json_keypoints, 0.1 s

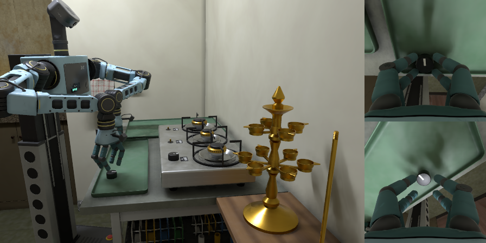R 386 -314 918, -1 0 -100, -41 -91 0, 32, tips 18 -24 131, 19 24 131, -19 24 131, -19 -24 131. L 275 20 886, 0 0 -100, 27 -96 0, 28, tips 19 22 131, 19 -22 131, -19 -22 131, -19 22 131. Base. Camera 789 -1161 1302, -15 96 -25, 99 15 -2
{"right": {"points": [386.3, -314.1, 1038.3, 396.3, -290.1, 918.3, 374.7, -337.5, 918.4], "thumb": [18.4, -24.1, 130.8], "index": [18.6, 24.2, 131.1], "middle": [-18.6, 23.8, 130.8], "ring": [-18.6, -24.1, 130.6]}, "left": {"points": [274.9, 19.5, 1005.6, 281.7, -3.2, 885.6, 268.7, 42.9, 885.7], "thumb": [18.8, 21.9, 131.3], "index": [18.6, -22.2, 130.9], "middle": [-18.6, -22.2, 131.1], "ring": [-18.6, 22.2, 130.7]}, "base": [0.0, 0.0, 0.000]}

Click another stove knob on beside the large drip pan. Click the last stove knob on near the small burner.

{"right": {"points": [387.3, -311.7, 1025.5, 397.7, -288.0, 905.5, 375.7, -335.7, 905.6], "thumb": [19.0, -23.5, 130.5], "index": [18.6, 24.6, 131.2], "middle": [-18.6, 24.7, 130.9], "ring": [-18.6, -23.9, 130.6]}, "left": {"points": [274.7, 19.5, 1005.6, 281.5, -3.5, 885.6, 268.4, 43.1, 885.7], "thumb": [18.9, 21.8, 131.3], "index": [18.6, -23.2, 130.6], "middle": [-18.6, -21.7, 131.2], "ring": [-18.6, 22.3, 130.6]}}
